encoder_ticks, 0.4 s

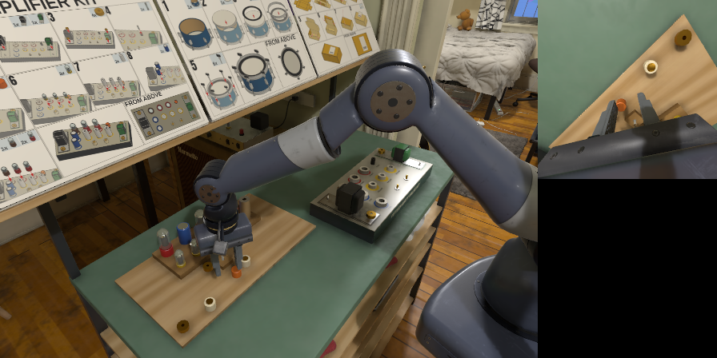R joints -44 59 60 -1 61 56, 479 396 75, 0 -2 -100, 20 98 -2, 37. Torso joints 542. Base. Camera -27 611 647, 71 -46 -54, -56 -83 -2
1551,2722,2728,2038,2746,2680,37,542,0,0,2048

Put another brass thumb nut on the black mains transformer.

1442,2836,2541,2045,2818,2631,37,542,0,0,2048
